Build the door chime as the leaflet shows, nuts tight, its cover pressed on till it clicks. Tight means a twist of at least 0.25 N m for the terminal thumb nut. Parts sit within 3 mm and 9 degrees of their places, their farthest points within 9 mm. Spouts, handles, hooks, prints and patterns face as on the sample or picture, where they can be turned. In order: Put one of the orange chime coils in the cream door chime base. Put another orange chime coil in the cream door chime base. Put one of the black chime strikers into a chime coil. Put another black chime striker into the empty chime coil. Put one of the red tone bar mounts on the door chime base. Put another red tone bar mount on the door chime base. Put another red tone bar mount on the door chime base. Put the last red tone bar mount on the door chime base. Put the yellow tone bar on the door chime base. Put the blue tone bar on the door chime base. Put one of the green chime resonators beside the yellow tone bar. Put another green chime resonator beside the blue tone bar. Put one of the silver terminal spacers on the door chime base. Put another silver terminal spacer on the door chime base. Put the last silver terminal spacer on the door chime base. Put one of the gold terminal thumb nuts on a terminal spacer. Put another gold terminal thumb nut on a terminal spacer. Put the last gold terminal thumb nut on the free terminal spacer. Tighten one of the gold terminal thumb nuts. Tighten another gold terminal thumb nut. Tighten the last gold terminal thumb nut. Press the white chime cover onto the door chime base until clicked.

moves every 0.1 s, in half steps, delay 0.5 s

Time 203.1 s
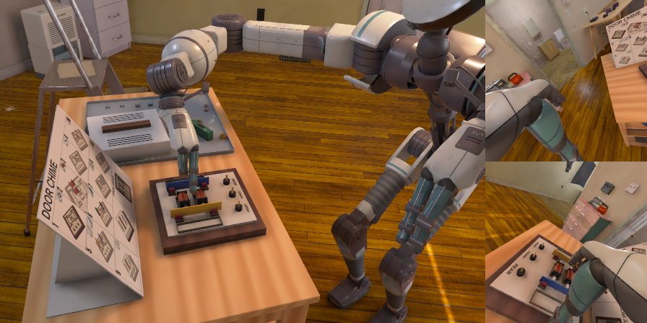C535 R470656462501600496527496404084t522487652i522629653m508554593e493606596 L580607370500600500573500569119t522514652i530370654m506370654e701592351

R477492602502490500500
R477496608502490500500
R476498612502488500500
R476500612502488500500e536488555
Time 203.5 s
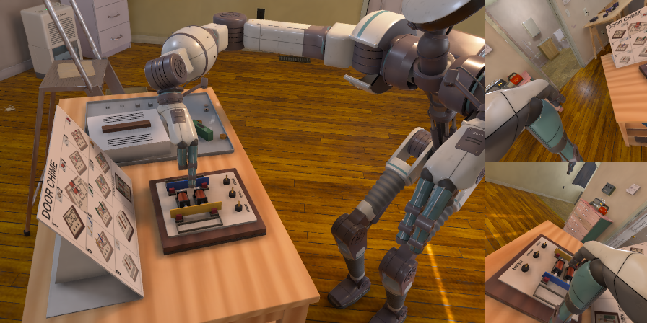C535 R469655468501600496529496404081t522489653i522626654m508554593e495605598 L580607370500600500573500569119t522514652i530370654m506370654e701592351

R474502612504488499500
R474504612504488500500
R476508612504488500500
R474510612502490500500
